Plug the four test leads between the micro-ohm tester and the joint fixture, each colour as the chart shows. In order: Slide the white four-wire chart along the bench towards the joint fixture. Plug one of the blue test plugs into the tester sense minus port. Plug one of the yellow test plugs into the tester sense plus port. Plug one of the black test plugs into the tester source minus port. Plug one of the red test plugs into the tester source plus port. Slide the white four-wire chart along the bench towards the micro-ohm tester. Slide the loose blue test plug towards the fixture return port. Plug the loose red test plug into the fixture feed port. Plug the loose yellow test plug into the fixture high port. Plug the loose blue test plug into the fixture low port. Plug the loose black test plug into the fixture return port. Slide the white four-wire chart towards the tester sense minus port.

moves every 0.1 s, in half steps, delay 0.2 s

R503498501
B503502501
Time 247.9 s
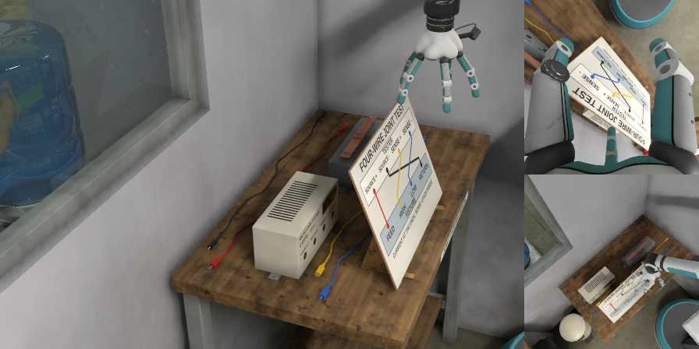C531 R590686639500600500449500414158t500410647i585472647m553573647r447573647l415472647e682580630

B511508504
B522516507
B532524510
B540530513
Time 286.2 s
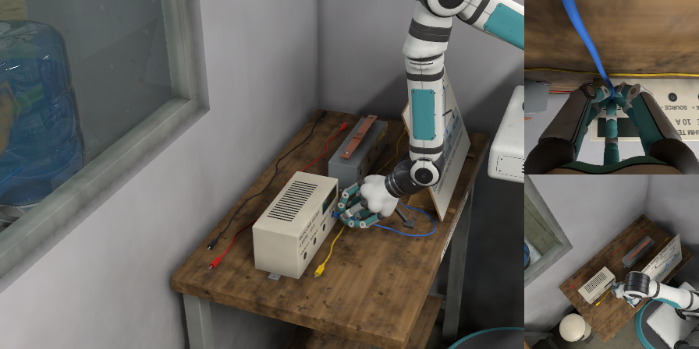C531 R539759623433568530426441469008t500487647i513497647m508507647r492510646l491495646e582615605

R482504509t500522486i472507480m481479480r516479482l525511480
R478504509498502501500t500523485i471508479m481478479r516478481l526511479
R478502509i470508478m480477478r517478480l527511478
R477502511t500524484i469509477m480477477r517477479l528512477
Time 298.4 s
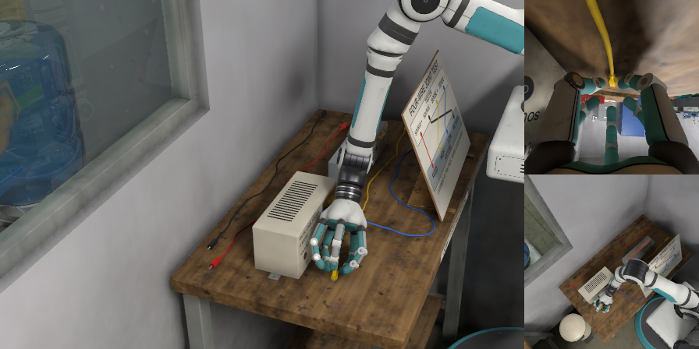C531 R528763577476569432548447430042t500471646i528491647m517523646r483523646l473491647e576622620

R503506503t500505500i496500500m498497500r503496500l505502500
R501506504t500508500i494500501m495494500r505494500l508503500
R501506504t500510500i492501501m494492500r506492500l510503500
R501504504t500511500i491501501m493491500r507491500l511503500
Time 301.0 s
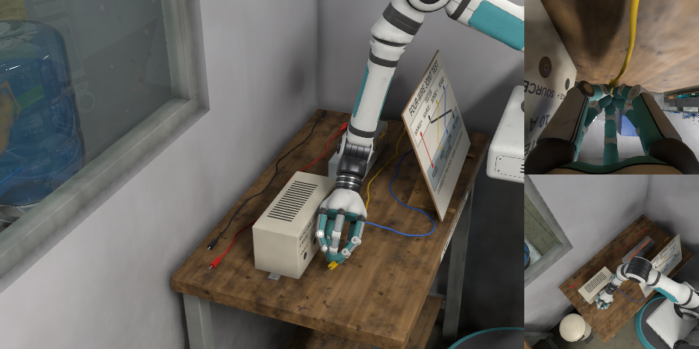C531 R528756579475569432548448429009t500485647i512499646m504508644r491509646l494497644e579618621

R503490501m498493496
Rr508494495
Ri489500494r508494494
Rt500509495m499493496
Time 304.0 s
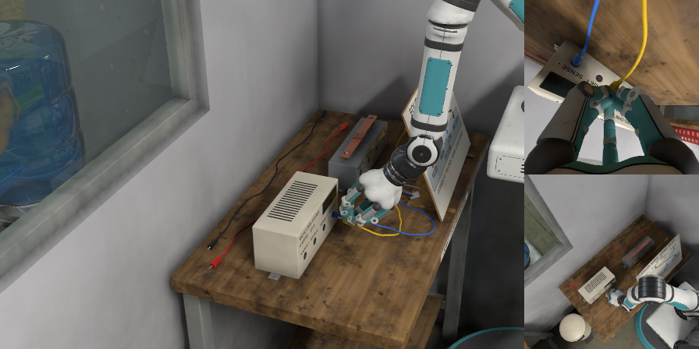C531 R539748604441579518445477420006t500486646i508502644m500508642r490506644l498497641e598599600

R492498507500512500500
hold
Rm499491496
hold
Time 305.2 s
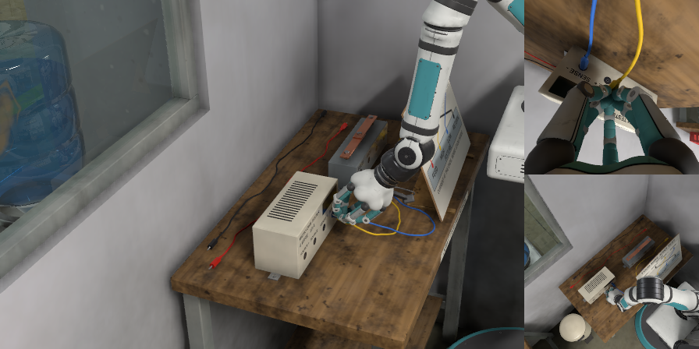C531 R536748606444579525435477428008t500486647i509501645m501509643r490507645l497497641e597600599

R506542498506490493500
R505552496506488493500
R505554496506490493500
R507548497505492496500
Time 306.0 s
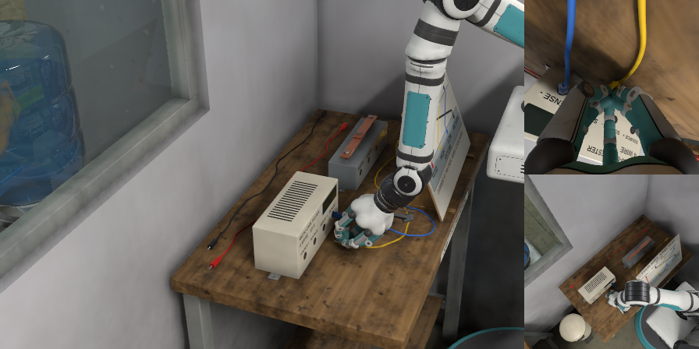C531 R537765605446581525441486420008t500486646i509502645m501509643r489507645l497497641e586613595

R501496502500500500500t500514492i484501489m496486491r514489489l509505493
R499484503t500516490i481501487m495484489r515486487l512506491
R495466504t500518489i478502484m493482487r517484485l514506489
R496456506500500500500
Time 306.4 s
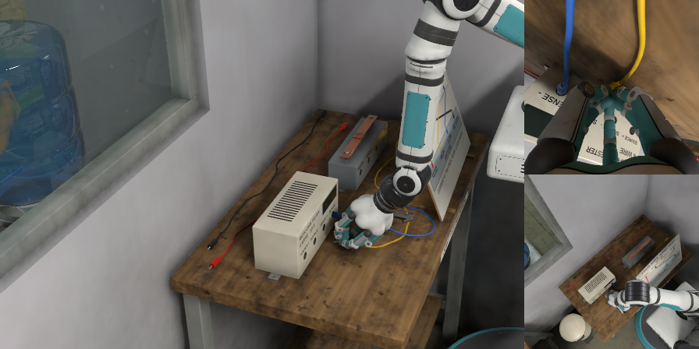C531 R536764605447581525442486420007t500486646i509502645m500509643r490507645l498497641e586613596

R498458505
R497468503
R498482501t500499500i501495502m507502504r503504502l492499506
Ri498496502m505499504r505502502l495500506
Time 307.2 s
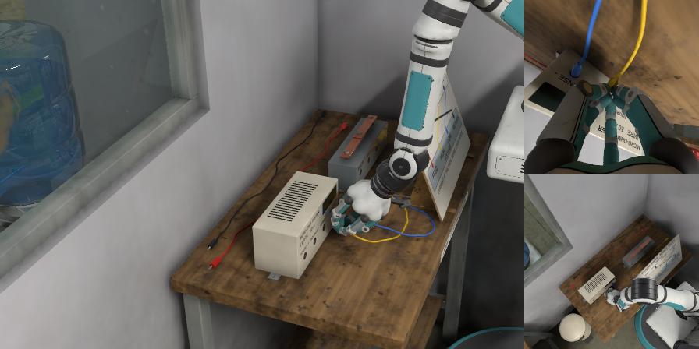C531 R535755606447581525442486420012t500483648i511498649m505510647r491510648l494497646e592606598

Rt500507497i488503494m494489498r509489497l507504497
Rt500515492i476507484m490483484r514483483l517508485
Rt500522486i466510473m484475472r520474471l526511475
Rt500523485i463510471m482474470r521475469l527512474
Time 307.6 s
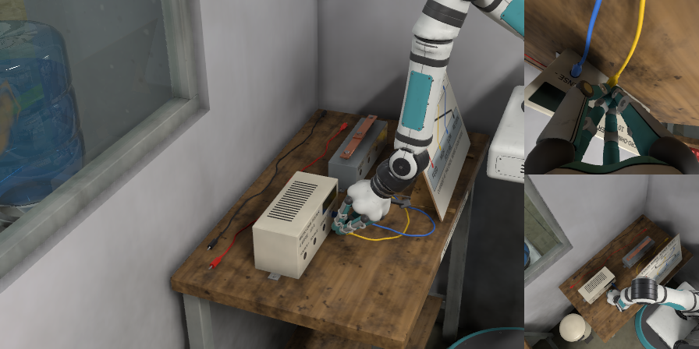C531 R535755606447581525442486420009t500483648i510498651m504508651r493508652l497497649e592606598

Rt500521486i462511473m483474474r521475472l527512479
R501502502501500504500t500520487m484474476r521476474l526511481
R499504503t500501501i494500499m500495502r506496501l497501504
R499502503501500502500t500503501i494499498m499494502
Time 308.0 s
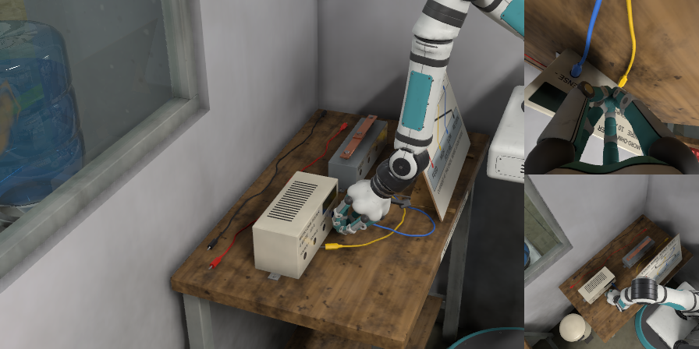C531 R535755606447581525442486420005t500487646i509500651m503508647r492506648l501498645e592606598

R501498504501500502500t500505500
Rt500508499
Rt500509498
Rt500507498m499494498r508495497l498501501
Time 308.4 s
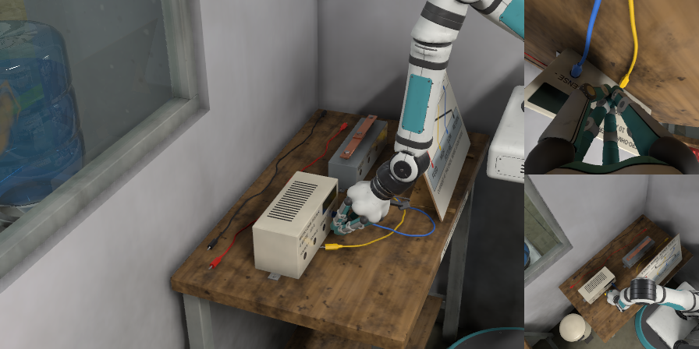C531 R534756606445580526442486420009t500486649i510498652m504509651r490508652l498498649e591607598

R504498500t500502497i501499496m503500496r503501495l491499499
R508496499t500497498i505498496m505503496r501504495l488498499
R512494497t500494497i507497495m507505495r499506494l485497498
R513492495t500493498i510496498m507507498r497508497l483496501
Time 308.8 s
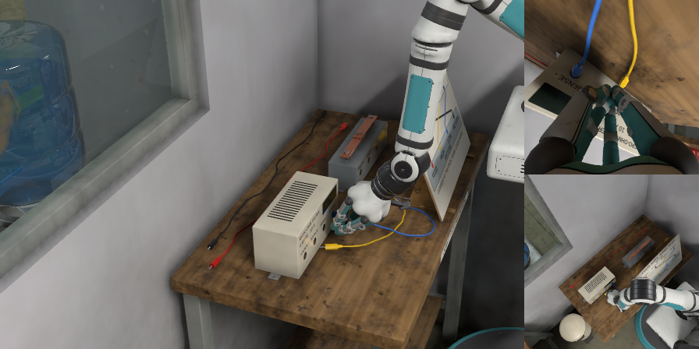C531 R535756606445580526442486420009t500486649i511497651m504510651r490509652l498498648e591607598

R512486497500500504500t500495499i507498499m505505499r497505498l489498501
R510478498497500510500t500498500
R504474499492500514500l498499500
R497472499489500517500
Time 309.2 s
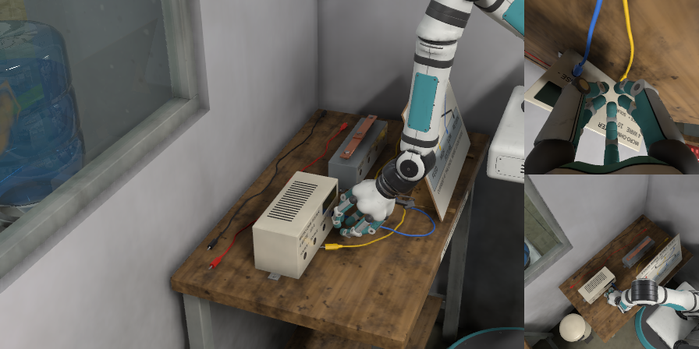C531 R537753605442578525442483420024t500479647i519494647m511515647r488516646l481495647e593604597

R485476500486502520500t500501500l500499500
R473484498483502522500
R471496498480502521500
R476506499479502517500i499500500
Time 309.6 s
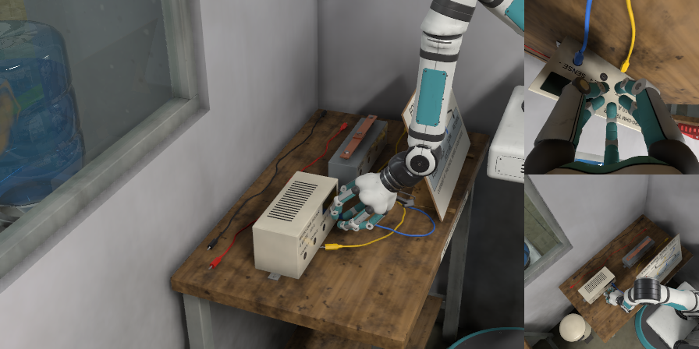C531 R533748605432571518445467423024t500480647i520494647m512516646r488516646l481494647e593603599

R483514500482502514500
R492518501485502510500
R499518503487502505500
R503514501491502504500
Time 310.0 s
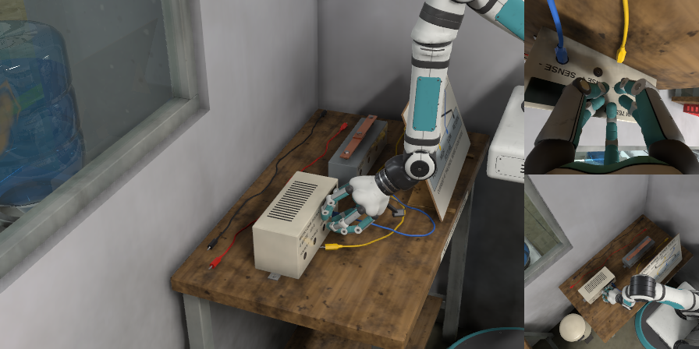C531 R529750604426566511448453429024t500480647i519494647m512516646r488517646l481494647e589607601

R503506501494500502500
hold
R503498501
hold
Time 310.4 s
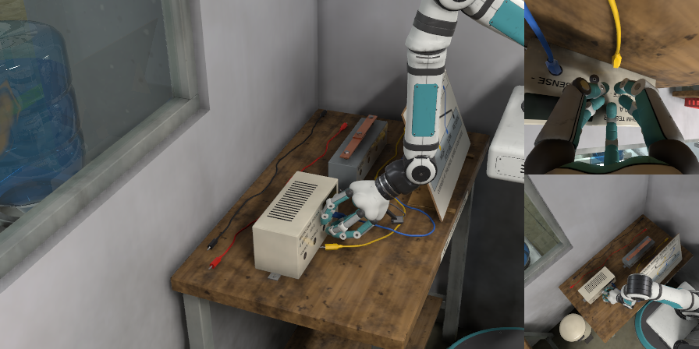C531 R529753604424565508448448432024t500480647i519494647m512516646r488517646l481494647e586611602

hold
R503504501496500500500
R503510503492500501500
R501516504489500500500
R501520504487500499500
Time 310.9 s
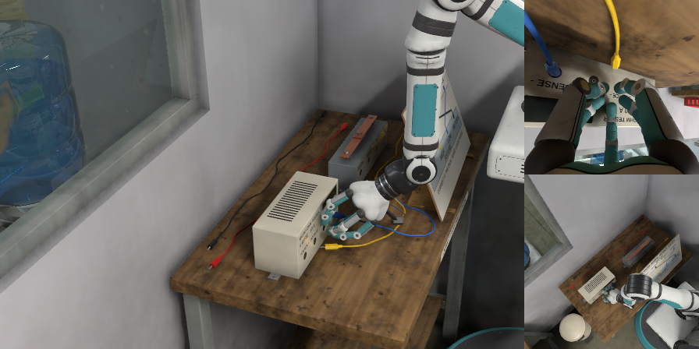C531 R529754604424565506448446433024t500480647i519494647m512516646r488517646l481494647e585611602

R502526506485500500500
R502528506487500501500
R503524501
R503518501497500499500t500501500i499500500l501500500
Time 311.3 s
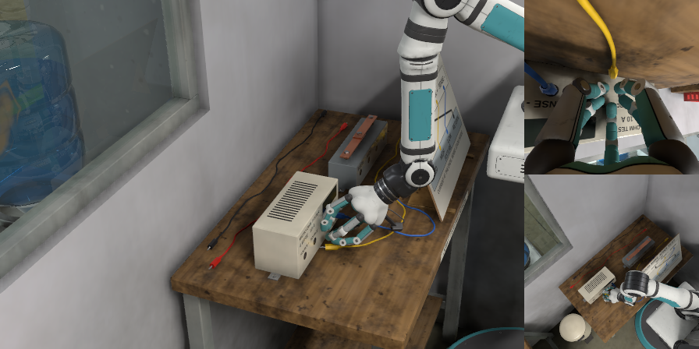C531 R529760605424565500448440440024t500480647i519494647m512516646r488517646l481494647e580618606

R503512501t500505500i496501500m497497500r502497500l505501500
R503506501t500505500i495501500m497496500
R504502500t500506500i495501500m497496500r503496500l506502500
R504502500i495500500m497496500r503496500l505502500
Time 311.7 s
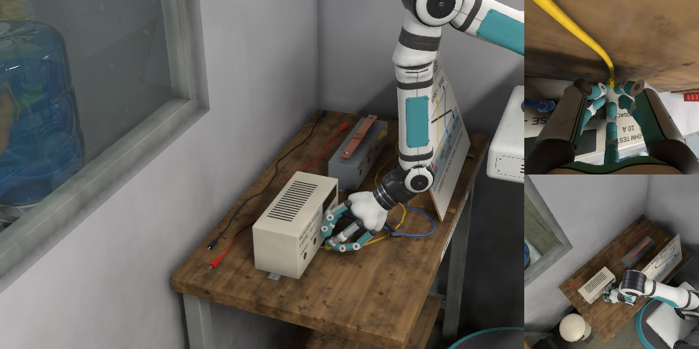C531 R529763605425566499448439440021t500483647i517495647m511515647r489516646l483494647e578620606

R504502500r503496500
Rt500507496i490500495m495494496r504494496l508503495
R510500498t500513493i480503489m490486490r509487491l517505490
R519500495t500514492i479503488m490485489r510487490l517505489
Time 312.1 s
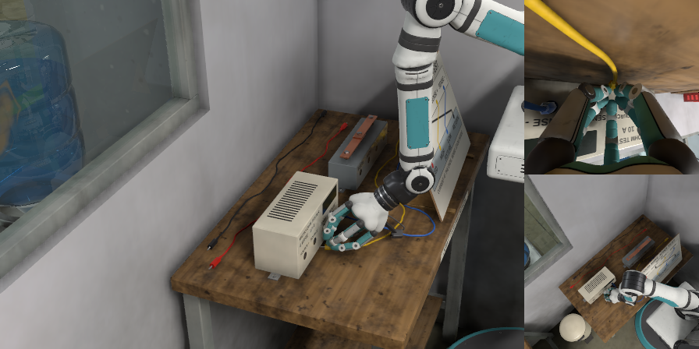C531 R529764605425566499448439440011t500486647i515499648m508511647r492511647l488496647e578621606

R527500492499500498500t500510494i484501491m493489492r507491493l512504492
R531500490t500507496i489501494m496492495r506493495l510503494
R531500490500500496500t500505497i492501495m498494496r505494496l508502495
R529502491i492501496m498494497r505495497l507502496
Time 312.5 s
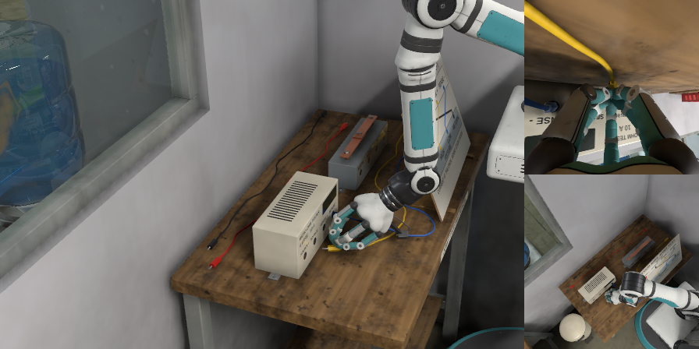C531 R533764603425566499448439440004t500491645i509499645m504508644r493509645l492498645e578621604

R519500493t500502498i496500497m500497498r503497497l504501497
Rt500492500i506497500m506505501r497505500l493497500
R504498500t500486501i515494501m511513502r492512502l484494502
Rt500484501i517494501m511514502r491513502l482494502
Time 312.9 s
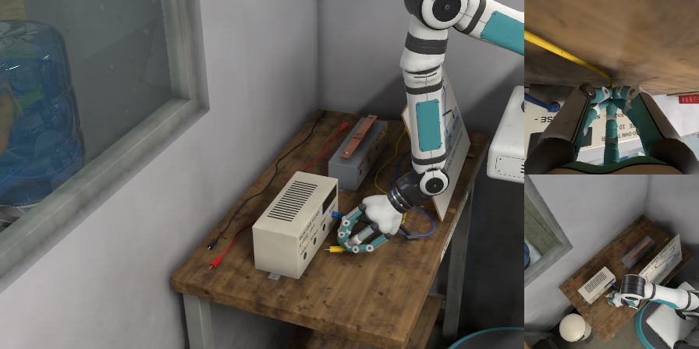C531 R537764601426567499447440440006t500489646i510497645m505509645r493510645l491497645e579620601

R503498501t500488501
hold
Ri504499501
Rt500497501r499501500l499500500
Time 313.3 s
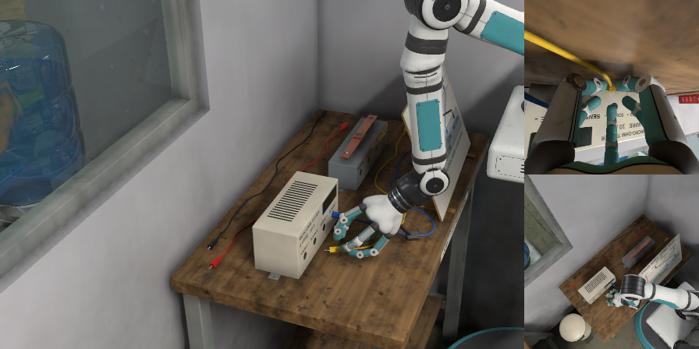C531 R537764601426567499447440440038t500473646i525492646m516522647r484522647l474491647e579620601

Ri503499501
R501498502t500496501i504498501
R501496502
R498494501
R498492501i503499501
R498490501t500498501i502499501
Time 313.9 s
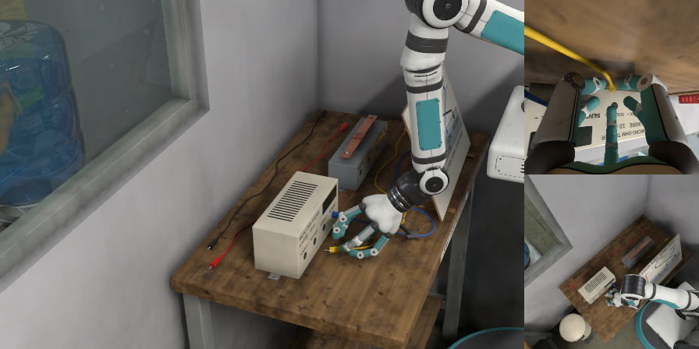C531 R537764601426568499446440440042t500471646i527491646m517523647r483523647l472491647e580620602

R500484500t500501500i499500500
R500478500i498501500
R501476502496502500500
R501476504493504498500t500501500
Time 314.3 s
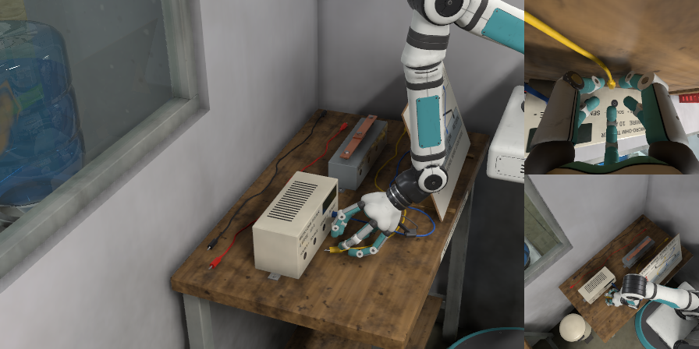C531 R536762601426567499446440440043t500469647i530490647m517523647r483523647l472491647e581618602

R504476505490504497500
R506474504489504498500
R506476504490504497500
R503482503493504498500
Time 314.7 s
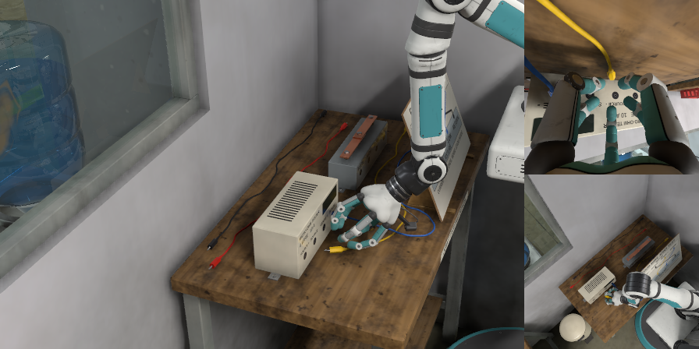C531 R536757602427568497444438444042t500471647i528491647m517523647r483523647l472491647e584612604

R503488501496502500500
hold
hold
R492510501500498500500
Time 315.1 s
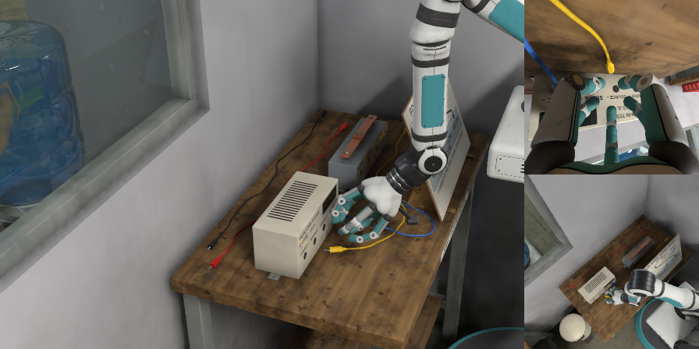C531 R537753602428569495442436449042t500471647i528491647m517523647r483523647l472491647e587608606

R481522501500496500500
R475534503498496501500
R475538503498496501500
R486534501
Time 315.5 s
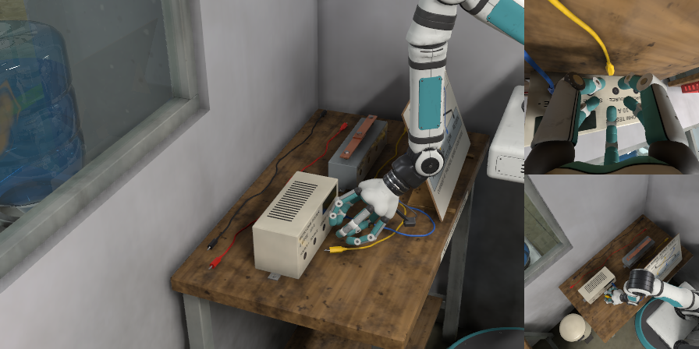C531 R535756602428569494443436448042t500471647i528491647m517523647r483523647l472491647e585611607

R498524501500498500500
R503512501
R503506501t500502500i497501500m499498500r501498500l502501500
R500506500t500504501i494502500m497495500r503496500l505502500
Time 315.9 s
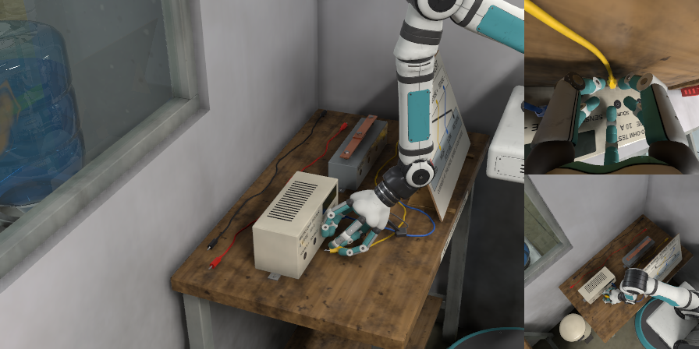C531 R531764602428569492444436448041t500472646i528491647m517523647r483523647l472491647e579619608

R499506498t500506501i491503500m495493500r505493500l508503500
R499504498t500508501i490503500m493491500r507491500l510503500
R500504500t500509501i488503500m493491500r507490500l512503500
R503504501t500504499i491501496m496495497r504495497l506502497
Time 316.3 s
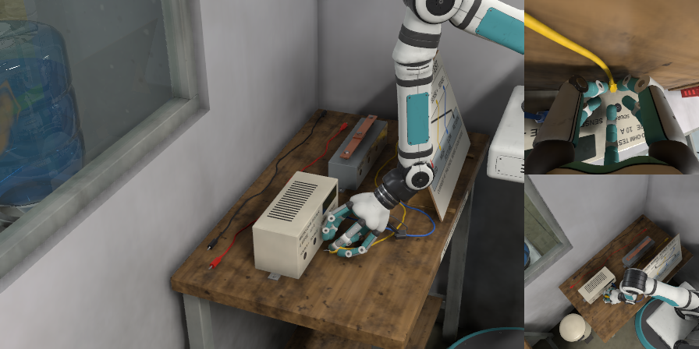C531 R531765602428569492444436447031t500479646i524493647m514519647r485520647l476493647e579620608

Rt500512494i478504488m490486490r510486490l517505490
R504502500t500520488i467505479m484478482r516479482l525508482
R506502500t500521487i467505478m484479482r515479482l525508482
R506504500t500515491i472502483m489485488r512485488l518507488
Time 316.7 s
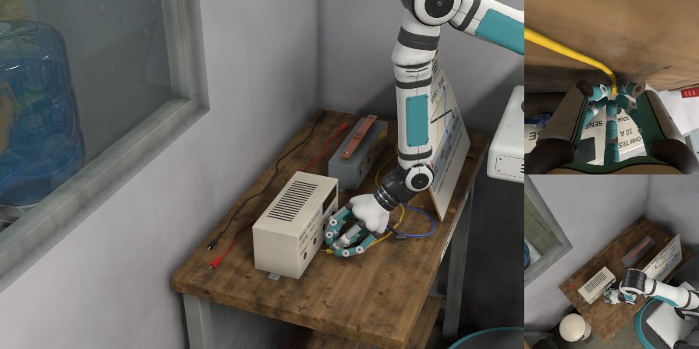C531 R531766602428569492444436448010t500485646i518500647m507510644r493510644l488496644e578620608

R507504502t500517490i471502481m488484486r513483486l519507487
R507504502t500517488i470502479m488482484r514482484l519508485
Ri470502479
R506504500t500517488m488482484
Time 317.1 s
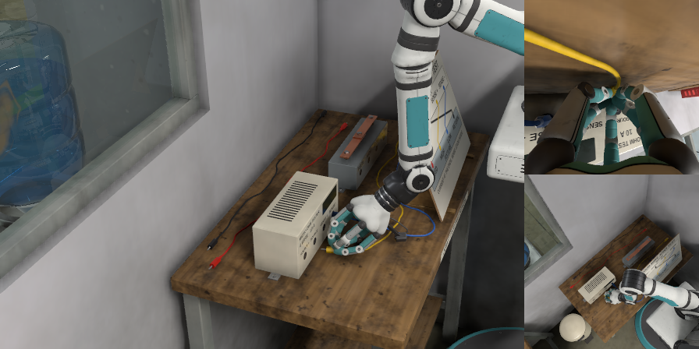C531 R531766602428569492444435448003t500489645i515503646m504507642r494507643l493497643e578621607

hold
hold
hold
R506500500
R506494500
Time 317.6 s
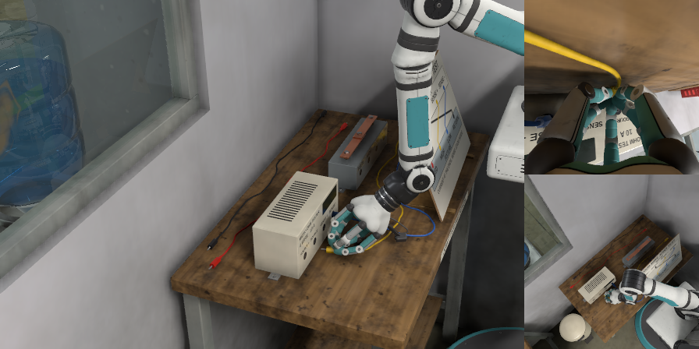C531 R531766602428569492444435448003t500489645i515503646m504507642r494507643l493497642e578621607

R504484500
R503474501t500515490i473501482m490485487r512484486l517507487
R503466501t500512493i478500487m492489492r509488491l512505492
R503462501
